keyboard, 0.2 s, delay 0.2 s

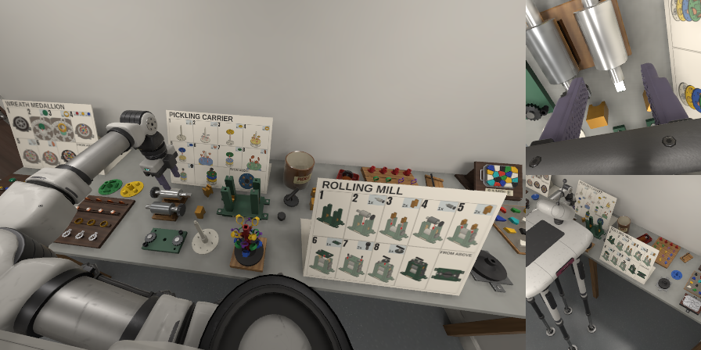R -326 462 424, 1 100 0, 19 0 98, 52. Base. Head 9 46. Camera 1457, 0 72 70, 100 0 0

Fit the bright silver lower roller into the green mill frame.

> a3 f1
